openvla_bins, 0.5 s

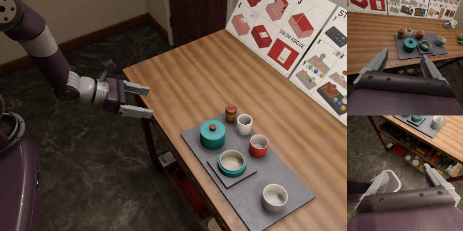R -118 366 504, 33 -8 94, 94 9 -33, 94. L -81 -40 876, 90 17 40, 16 72 -68, 87. Camera 832, -8 -65 -76

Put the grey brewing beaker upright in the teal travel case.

128 128 128 128 128 128 255 203 171 100 135 153 167 236
